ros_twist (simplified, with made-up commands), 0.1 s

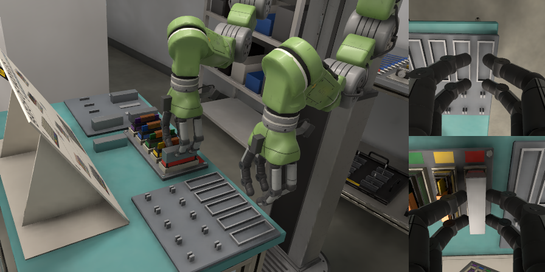R 494 84 69, 0 1 -100, 0 100 1, 20, tips 18 -18 146, 18 18 147, -18 18 147, -18 -18 147. L 453 328 96, 0 0 -100, 2 100 0, 13, tips 19 14 146, 18 -15 146, -18 -15 146, -18 15 146. Base. Camera 890 718 542, -51 -70 -51, -84 54 10

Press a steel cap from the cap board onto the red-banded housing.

right_twist: {linear: {x: 0.002, y: -0.006, z: 0.002}, angular: {x: 0.00, y: 0.00, z: 0.00}}
right_gripper: {position: 0.021}
right_thumb: {thumb_x: 0.000, thumb_y: -0.017, thumb_z: -0.006}
right_index: {index_x: 0.000, index_y: 0.000, index_z: 0.000}
right_middle: {middle_x: 0.000, middle_y: 0.013, middle_z: -0.001}
right_ring: {ring_x: 0.000, ring_y: -0.009, ring_z: -0.001}
left_twist: {linear: {x: 0.000, y: 0.000, z: 0.000}, angular: {x: 0.00, y: 0.00, z: 0.00}}
left_gripper: {position: 0.013}
left_thumb: {thumb_x: 0.000, thumb_y: 0.000, thumb_z: 0.000}
left_index: {index_x: 0.000, index_y: 0.000, index_z: 0.000}
left_middle: {middle_x: 0.000, middle_y: 0.000, middle_z: 0.000}
left_ring: {ring_x: 0.000, ring_y: 0.000, ring_z: 0.000}
cmd_vel: {linear: {x: 0.000, y: 0.000}, angular: {z: 0.00}}
